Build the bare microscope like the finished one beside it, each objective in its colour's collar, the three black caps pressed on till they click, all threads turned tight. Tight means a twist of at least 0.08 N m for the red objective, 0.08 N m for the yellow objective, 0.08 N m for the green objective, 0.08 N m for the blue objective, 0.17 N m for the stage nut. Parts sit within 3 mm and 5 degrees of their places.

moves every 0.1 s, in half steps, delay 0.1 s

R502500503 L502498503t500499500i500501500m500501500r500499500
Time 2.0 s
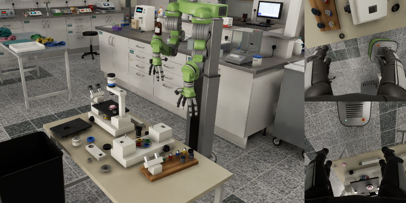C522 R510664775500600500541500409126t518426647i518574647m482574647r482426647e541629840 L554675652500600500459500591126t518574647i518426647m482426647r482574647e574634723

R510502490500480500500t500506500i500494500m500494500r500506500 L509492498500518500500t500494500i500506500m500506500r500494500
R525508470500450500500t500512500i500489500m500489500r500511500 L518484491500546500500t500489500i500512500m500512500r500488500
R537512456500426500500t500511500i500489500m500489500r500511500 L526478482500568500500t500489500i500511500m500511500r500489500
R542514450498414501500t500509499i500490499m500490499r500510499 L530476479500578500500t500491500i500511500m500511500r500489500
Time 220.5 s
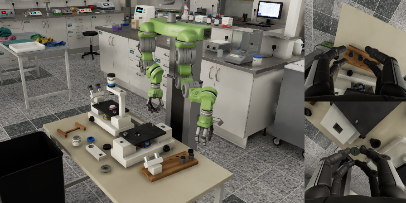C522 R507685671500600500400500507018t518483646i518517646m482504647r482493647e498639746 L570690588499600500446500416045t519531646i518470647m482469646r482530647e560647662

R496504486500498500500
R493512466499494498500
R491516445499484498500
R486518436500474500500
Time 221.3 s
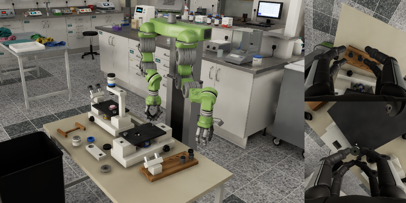C522 R503691654500600501401500487018t518483646i518517646m482504647r482493647e497638731 L570690588499600500446500416045t519531646i518470647m482469646r482530647e560647662

hold
hold
hold
hold
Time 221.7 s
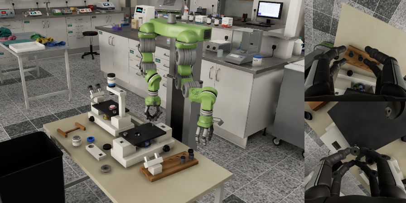C522 R503690654500600500401500486018t518483646i518517646m482504647r482493647e497639730 L570690588499600500446500416045t519531646i518470647m482469646r482530647e560647662

R498500501500484500500
R496500502500470500500
R495500502500462500500
R495502502500460500500
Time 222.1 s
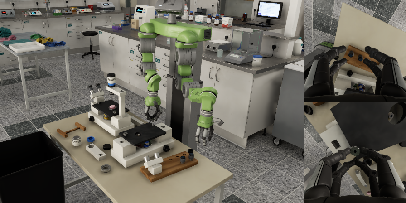C522 R502691654500600500404500473018t518483646i518517646m482504647r482493647e497639730 L570690588499600500446500416045t519531646i518470647m482469646r482530647e560647662

R494502501498460501500
R494504501500462500500
R496508502500476500500
R499514503
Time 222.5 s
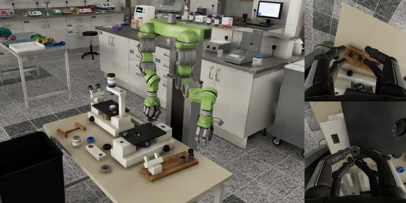C522 R501692653500600500415500448018t518483646i518517646m482504647r482493647e496637730 L570690588499600500446500416045t519531646i518470647m482469646r482530647e560647662

R502516504
R502512504
R502512504
R501512502
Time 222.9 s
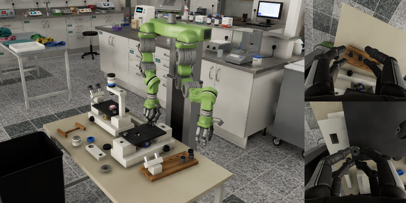C522 R501695653500600500415500447018t518483646i518517646m482504647r482493647e496639730 L570690588499600500446500416045t519531646i518470647m482469646r482530647e560647662

R499512503
R499508503
hold
R501500502
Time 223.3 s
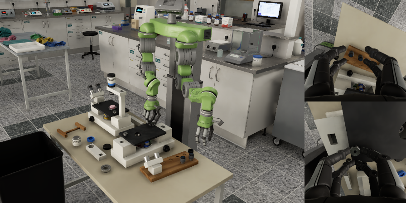C522 R501697654500600500415500447018t518483646i518517646m482504647r482493647e496640731 L570690588499600500446500416045t519531646i518470647m482469646r482530647e560647662

hold
hold
R508498503500546500500
R513496505500594500500
R517496503498618501500
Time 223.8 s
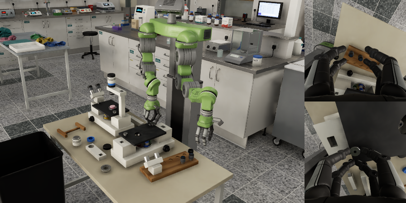C522 R502697654500600500406500465018t518483646i518517646m482504647r482493647e496641731 L570690588500600500446500416045t519531646i518470647m482469646r482530647e560647662

R518496501498620501500
R518498496498620501500
R516498493500622500500
R514496492499622498500
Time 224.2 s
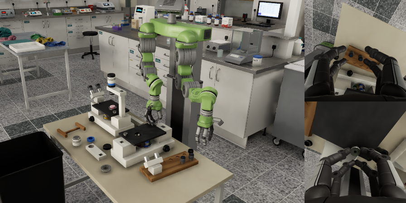C522 R505697654500600500411500546018t518483646i518518646m482504647r482493647e498646730 L570690588499600500446500416045t519531646i518470647m482469646r482530647e560647662

R510496489498620501500
R507498486498620501500
R504498485498620501500
R500496485500620500500
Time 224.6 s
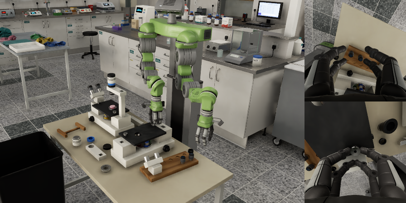C522 R508697651500600500476500597018t518483646i518518646m482504647r482493647e499649727 L570690588499600500446500416045t519531646i518470647m482469646r482530647e560647662

R498496486500620500500
R493498485498620501500
R490498487498620501500
R487496491498620501500
